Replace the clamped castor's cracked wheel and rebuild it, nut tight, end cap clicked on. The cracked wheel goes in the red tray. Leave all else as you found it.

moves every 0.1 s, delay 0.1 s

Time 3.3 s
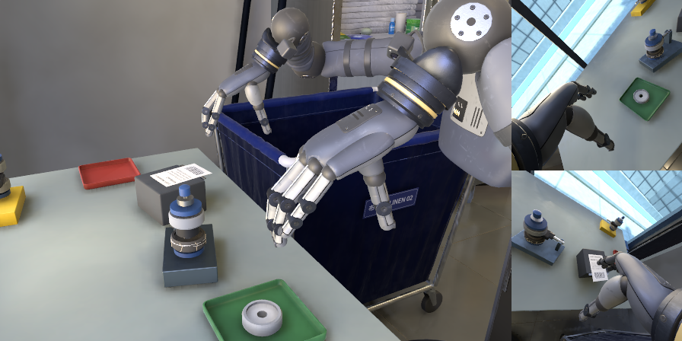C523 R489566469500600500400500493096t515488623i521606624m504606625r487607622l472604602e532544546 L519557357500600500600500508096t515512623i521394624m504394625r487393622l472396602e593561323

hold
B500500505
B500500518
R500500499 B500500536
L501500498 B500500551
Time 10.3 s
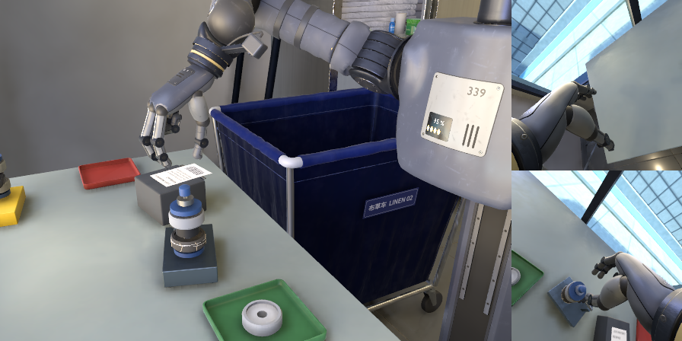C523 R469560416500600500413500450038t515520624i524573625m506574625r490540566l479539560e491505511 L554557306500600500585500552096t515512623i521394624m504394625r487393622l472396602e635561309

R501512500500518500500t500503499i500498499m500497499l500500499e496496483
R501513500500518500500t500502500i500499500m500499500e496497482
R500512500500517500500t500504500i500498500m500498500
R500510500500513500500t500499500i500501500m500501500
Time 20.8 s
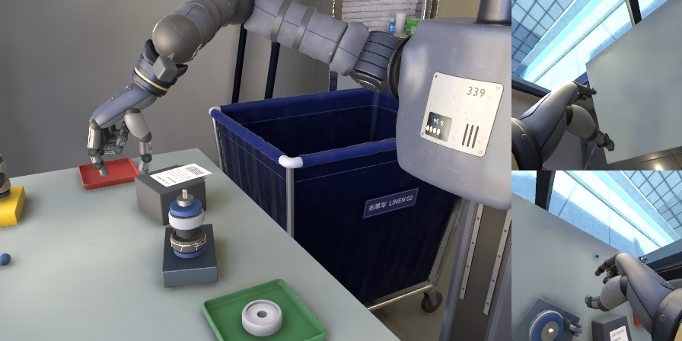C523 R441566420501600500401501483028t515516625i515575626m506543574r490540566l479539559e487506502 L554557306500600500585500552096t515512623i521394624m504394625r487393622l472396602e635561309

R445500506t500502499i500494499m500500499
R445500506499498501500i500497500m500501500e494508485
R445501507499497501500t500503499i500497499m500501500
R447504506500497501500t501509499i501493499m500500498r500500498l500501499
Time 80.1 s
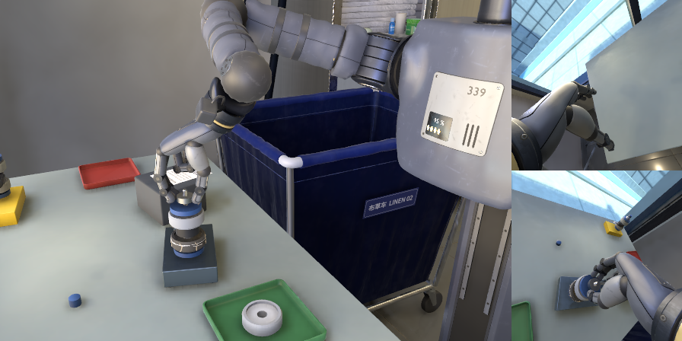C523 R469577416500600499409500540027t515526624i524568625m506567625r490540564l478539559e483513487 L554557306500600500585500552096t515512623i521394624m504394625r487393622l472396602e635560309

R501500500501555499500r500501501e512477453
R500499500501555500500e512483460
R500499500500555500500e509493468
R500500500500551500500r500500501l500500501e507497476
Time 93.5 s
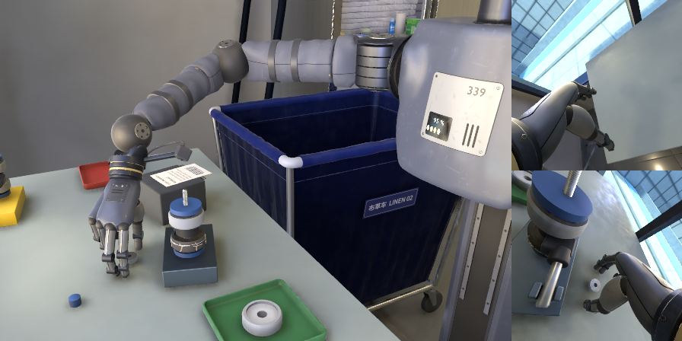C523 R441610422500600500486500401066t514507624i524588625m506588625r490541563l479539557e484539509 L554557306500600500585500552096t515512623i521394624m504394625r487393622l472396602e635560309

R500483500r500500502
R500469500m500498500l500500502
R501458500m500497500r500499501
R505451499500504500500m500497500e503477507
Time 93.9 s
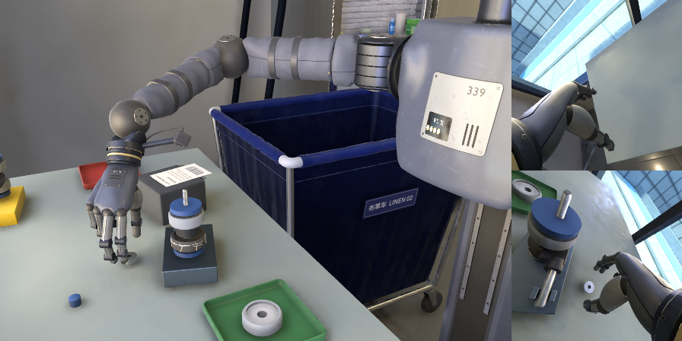C523 R441601422500600500486500401066t514507624i524587626m506589625r490541566l479539559e484537510 L554557306500600500585500552096t515512623i521394624m504394625r487393622l472396602e635560309

R510449498500509500500e505472509
R515456497500514500500
R519467496500517500500
R521477496500519499500
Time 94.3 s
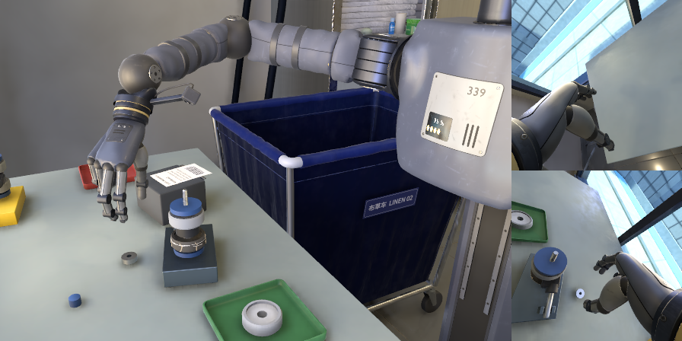C523 R446582421499600500472500404065t514507624i524586626m506587625r490540566l479539559e486526514 L554557306500600500585500552096t515512623i521394624m504394625r487393622l472396602e635561309

R521483496500519499500
R521487496500519500500
R521490496500519500500
R521492495500520500500
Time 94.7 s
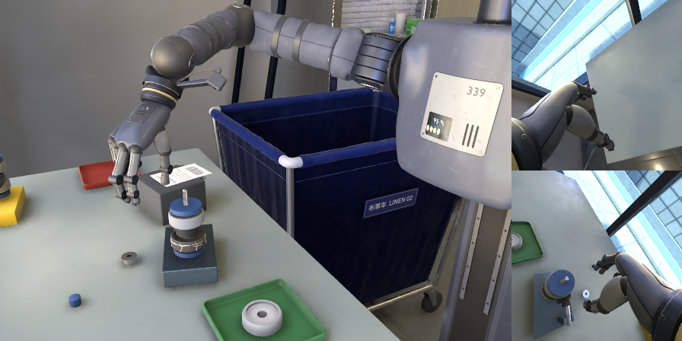C523 R456574419499600500443500418065t514507624i524586626m506587625r490540566l479539559e489519517 L554557306500600500585500552096t515512623i521394624m504394625r487393622l472396602e635560309

R522493495500520500500
R521493495500519499500
R520493496500518499500e499486490
R517494497500515500500
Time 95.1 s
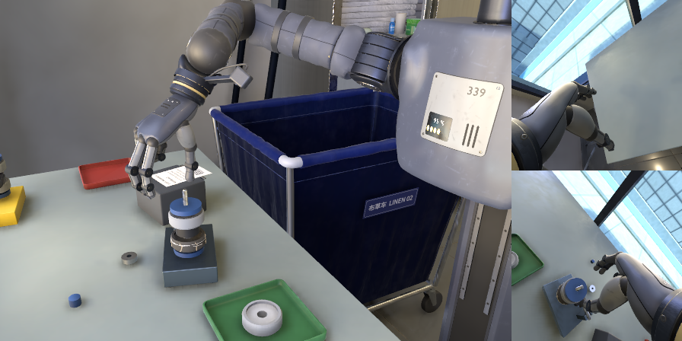C523 R464571417500600500425500434065t514507624i524586626m506587625r490540566l479539559e488516515 L554557306500600500585500552096t515512623i521394624m504394625r487393622l472396602e635560309

R513496498500512500500
R508497498500508500500
R504498499500504500500
hold
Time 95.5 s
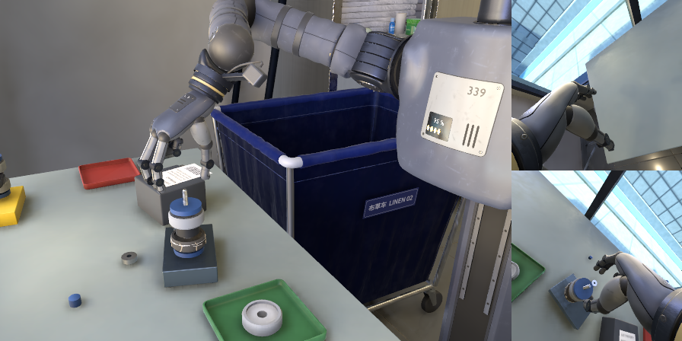C523 R469570416499600500415500447065t514507624i524586626m506587625r490540566l479539559e488512511 L554557306500600500585500552096t515512623i521394624m504394625r487393622l472396602e635560309

R501500500
hold
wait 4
R500510500
R500521500
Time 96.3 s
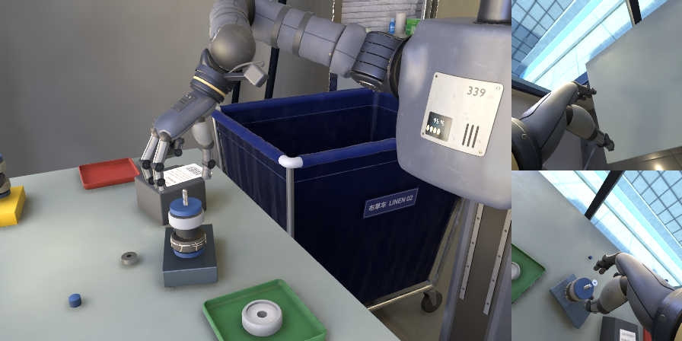C523 R469570416500600500415500447065t514507624i524586626m506587625r490540566l479539559e488512510 L554557306500600500585500552096t515512623i521394624m504394625r487393622l472396602e635560309

R500526501
R500523500
R500516500
R501509500
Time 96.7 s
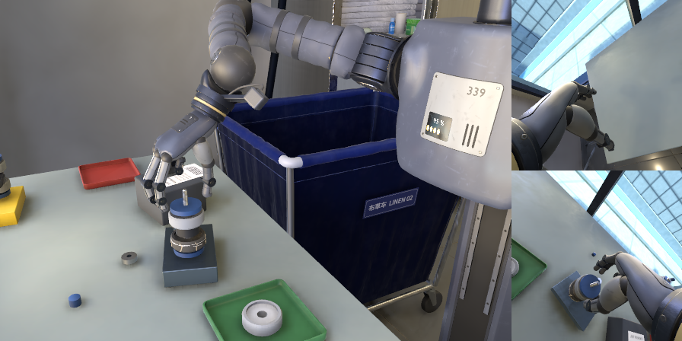C523 R469579416500600500415500447065t514507624i524586626m506587625r490540566l479539559e486516510 L554557306500600500585500552096t515512623i521394624m504394625r487393622l472396602e635560309

hold
R500501500
hold
hold
Rt501504500i500496500m500496500
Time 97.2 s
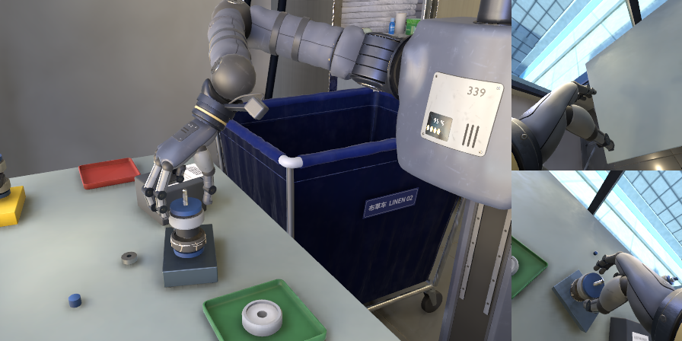C523 R469582416500600500415500447065t514507624i524586626m506587625r490540566l479539559e486517509 L554557306500600500585500552096t515512623i521394624m504394625r487393622l472396602e635560309

Rt501505500m500495500
Rt500505500i500495500m500495500
Rt500505500i500495500m500495500
Rt500504500i500495500m500495500
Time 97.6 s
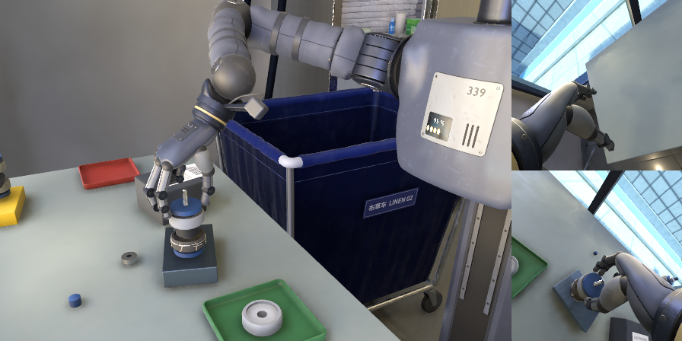C523 R469582416500600500415500447053t515512624i524581626m506581625r490540566l479539559e486517509 L554557306500600500585500552096t515512623i521394624m504394625r487393622l472396602e635560309

Rt500504500i500495500m500495500
Rt500504500i500495500m500495500
Rt500499500i500495500m500495500
Rt500501500i500499500m500499500
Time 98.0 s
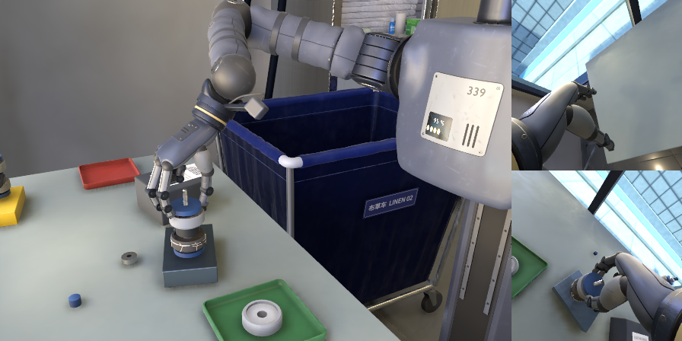C523 R469581416500600500415500447046t515515624i524576626m506576626r490540566l479539559e486517509 L554557306500600500585500552096t515512623i521394624m504394625r487393622l472396602e635560309

Rt500506499i500498499m500498499r500500499
Rt501512499i500497499m500497499r500500497l500500497
Rt501513498i499495499m500496498l501500497
R500499500t501511499m500495499r500500497
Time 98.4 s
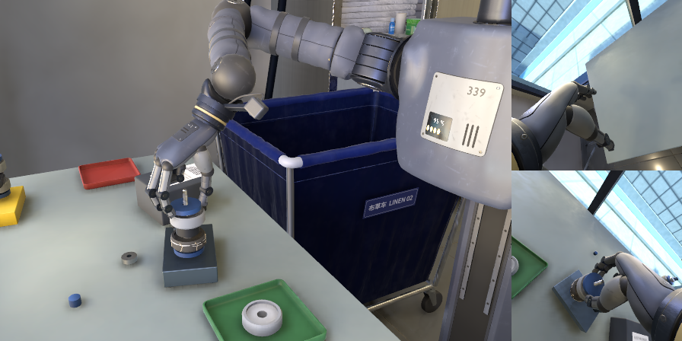C523 R469582416500600500415500447044t515516624i524575625m506576625r490540564l479539557e486517509 L554557306500600500585500552096t515512623i521394624m504394625r487393622l472396602e635560309

R500492500t501512499i499493500m500493499r500500497l501501498e502493501
R500482501r500500497l500500498
R498470501500498500500i500493499r500500497l500500498
R494465501500495500500m500494498r500500497l500500498
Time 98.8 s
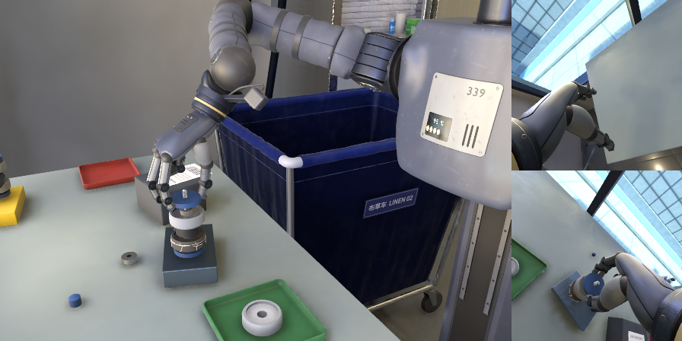C523 R469577417500600500416500446044t515516625i524575626m506575626r490540561l479540555e487515510 L554557306500600500585500552096t515512623i521394624m504394625r487393622l472396602e635561309

R486478503500490500500
R479496505500484499500t500513498i499495499m500495499r500501498l500501498
R475507505500481499500
R474509505500480500500e501510509
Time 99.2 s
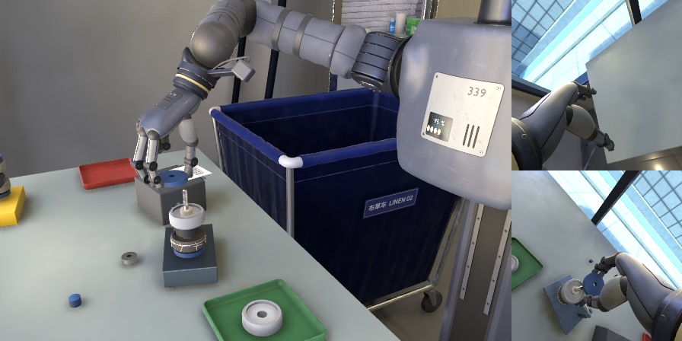C523 R463570418500600500426501432043t515516625i524574625m506575625r491540558l479541553e489514514 L554557306500600500585500552096t515512623i521394624m504394625r487393622l472396602e635561309

R475510505500480501500t501512498r499501499l500501499e500509505
R476511505499480500500e499510503
R476514505499480500500
R475518505500480501500m500494498r500501499l500500499
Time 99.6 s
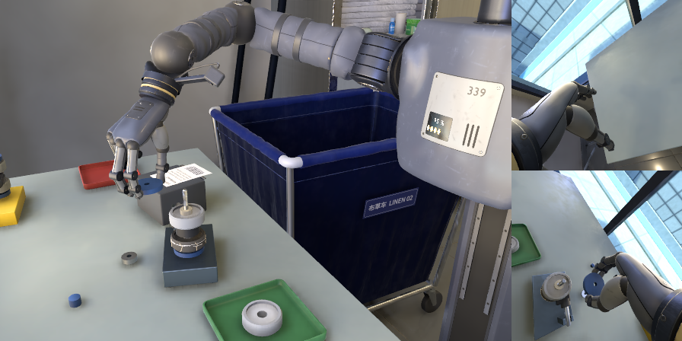C523 R452574420501600500449500414043t515516624i524575625m506575626r490541557l478542552e489519517 L554557306500600500585500552096t515512623i521394624m504394625r487393622l472396602e635560309

R476526505500480501500
R479533504500482500500
R486533503500488500500
R492528502500493501500
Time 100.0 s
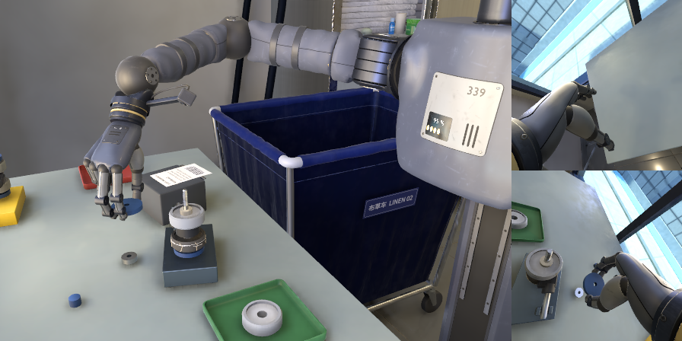C523 R442588422501600500475500403043t515516624i524575625m506575625r490542556l478542551e485529513 L554557306500600500585500552096t515512623i521394624m504394625r487393622l472396602e635560309

R497519501
R500511500
hold
hold
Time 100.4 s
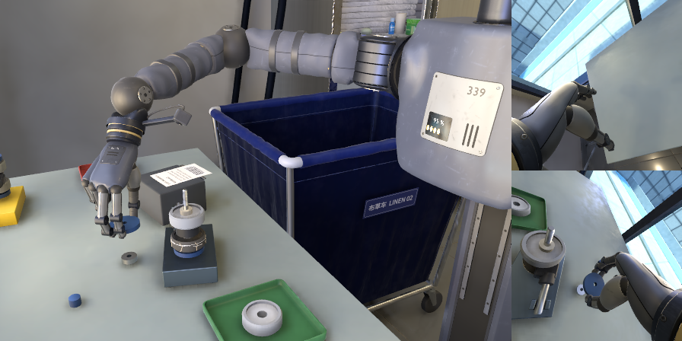C523 R441593422500600500477500403043t515516624i524575625m506575625r490542556l478542551e485531512 L554557306500600500585500552096t515512623i521394624m504394625r487393622l472396602e635560309

hold
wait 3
R500508501
R500518501e499504498
R500526501e498507496
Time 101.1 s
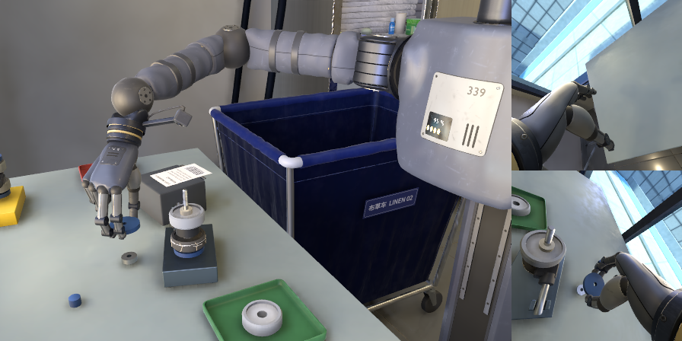C523 R441594422500600500477500403043t515516624i524575625m506575625r490542556l478542551e485532512 L554557306500600500585500552096t515512623i521394624m504394625r487393622l472396602e635560309

R500528500e498510496
R501524501e498511497
R501517501e499506498
R500510500
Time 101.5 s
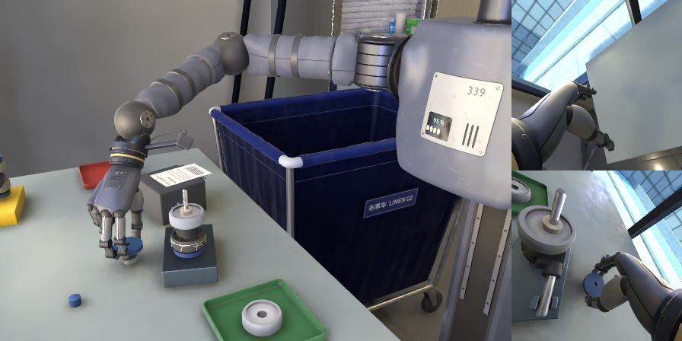C523 R441605422500600500477500403043t515516624i524575625m506575625r490542556l478542551e484535511 L554557306500600500585500552096t515512623i521394624m504394625r487393622l472396602e635560309

R500506500
hold
hold
hold
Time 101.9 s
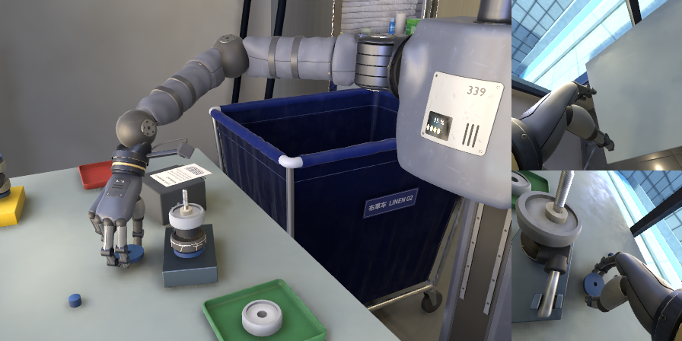C523 R441608422500600500477500403043t515516624i524575625m506575625r490542556l478542551e484536510 L554557306500600500585500552096t515512623i521394624m504394625r487393622l472396602e635560309

Rt501509499i499496499m500496499r500501500
Rt500503500i500499500m500499500
Rt500499500i500501500m500501500r500499500
Rt500498500i500502500m500502500r500499500
Rt500497500i500503500m500503500
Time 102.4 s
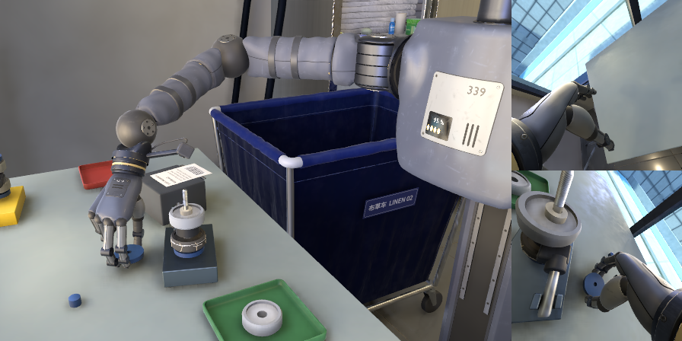C523 R441608422500600500477500403048t515514624i524577625m506577625r490542556l478542551e484536510 L554557306500600500585500552096t515512623i521394624m504394625r487393622l472396602e635560309

Rt500496500i500504500m500504500
Rt500489500i500512500m500512500r500500503l500499504
Rt500491500i500511500m500511500r500499503l500499503
Rr500499507l501498505
Rl500500503
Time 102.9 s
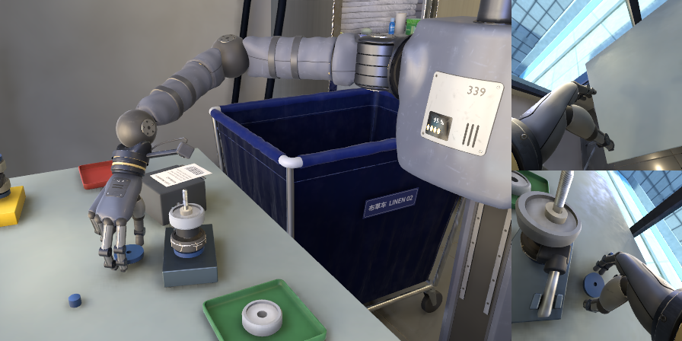C523 R441608422500600500477500403067t515506625i524587626m506587626r490541558l478541553e484536510 L554557306500600500585500552096t515512623i521394624m504394625r487393622l472396602e635560309

R500498500l500501503
R500491500r500500502l500500502
R501480500r500500502
R503468499500502500500r500500502
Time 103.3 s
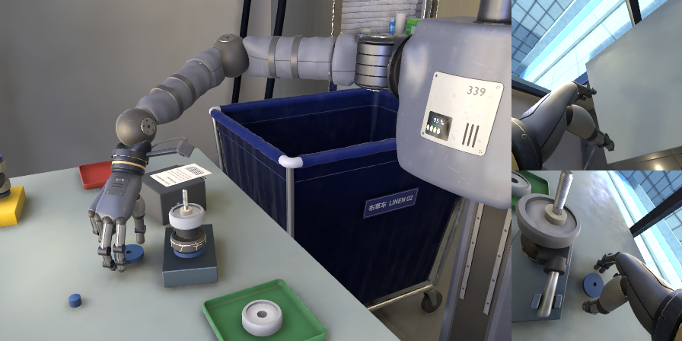C523 R441607422500600500477500403071t515504624i524589625m506589625r490540564l478541557e484536511 L554557306500600500585500552096t515512623i521394624m504394625r487393622l472396602e635560309

R507459499500505500500l501500501
R513457498500510500500e506474510
R520461496500515500500e507474510
R523469495500518500500l500499501e507478509
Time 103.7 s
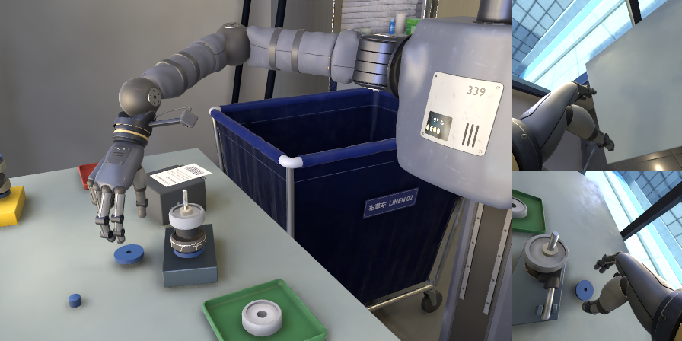C523 R444591422500600500470500405071t515504624i524589625m506589625r490540566l479540558e486528514 L554557306500600500585500552096t515512623i521394624m504394625r487393622l472396602e635560309

R523476495500519499500
R522481495500519499500
R523485496501519499500
R523485495500518500500
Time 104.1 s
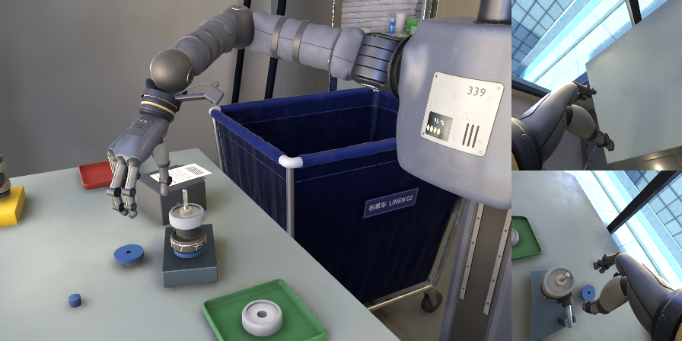C523 R454580420500600500446500416071t515504624i524589625m506589625r490540566l479539559e488520517 L554557306500600500585500552096t515512623i521394624m504394625r487393622l472396602e635560309

R523485495500518500500
R522485495500518499500
R520486495500517499500e499485488
R516489496500514500500e499487488
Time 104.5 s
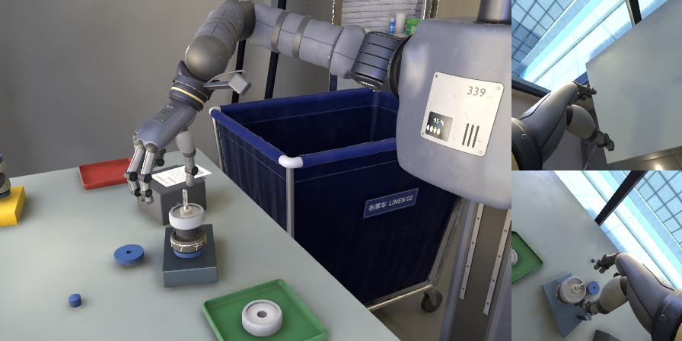C523 R464573417500600500423500436071t515503624i524589625m506589625r490540566l479539559e488514513 L554557306500600500585500552096t515512623i521394624m504394625r487393622l472396602e635560309

R511492498500510500500e500490492
R507496499500506500500
R504498500500503500500
R502499500
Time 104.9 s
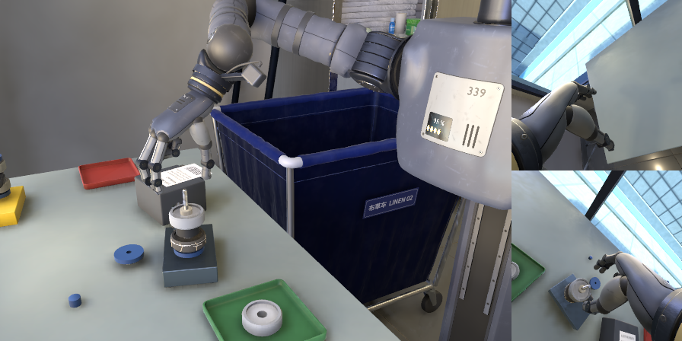C523 R468570417500600500416500446071t515504624i524589625m506589625r490540566l479539559e488511511 L554557306500600500585500552096t515512623i521394624m504394625r487393622l472396602e635560309

hold
hold
hold
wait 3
R500509500
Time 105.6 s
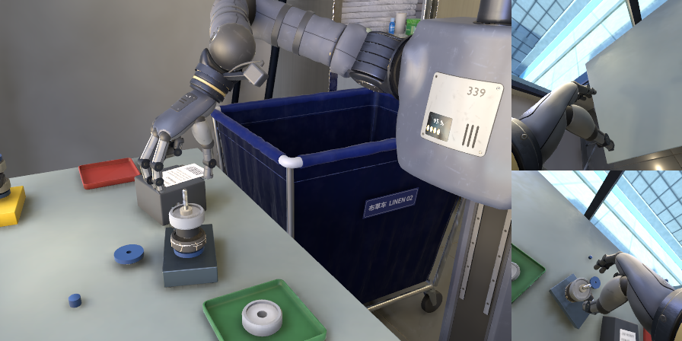C523 R469570417500600500415500447071t515504624i524589625m506589625r490540566l479539559e488511511 L554557306500600500585500552096t515512623i521394624m504394625r487393622l472396602e635560309

R501518500
R501527500
R500531500
R500527500
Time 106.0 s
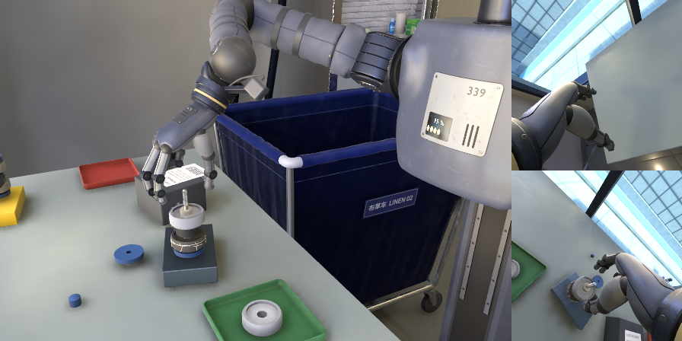C523 R469576416500600500415500447071t515504624i524589625m506589625r490540566l479539559e487514510 L554557306500600500585500552096t515512623i521394624m504394625r487393622l472396602e635561309

R500519500
R500511500e499500497
R500506500e499500498
R500502500e500499499
